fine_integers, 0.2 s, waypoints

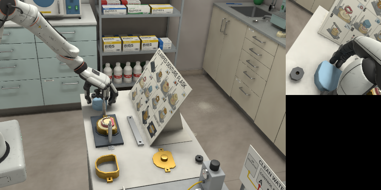R 562 275 35, 0 0 -100, 94 -34 0, 81, tips 21 16 177, 33 117 178, 9 118 178, -14 57 94, -30 56 85. Base. Camera 225 -909 824, 37 77 -52, 91 -40 6
56195,27540,3468,25655,18098,-22,8062,2138,1556,17664,3325,11731,17836,900,11765,17799,-1377,5733,9408,-2991,5570,8453,0,0,0

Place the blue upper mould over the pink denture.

56195,27540,2868,25659,18078,0,8050,2136,1569,17683,3318,11709,17835,896,11786,17802,-1382,5739,9430,-2984,5581,8383,-15,-18,-9
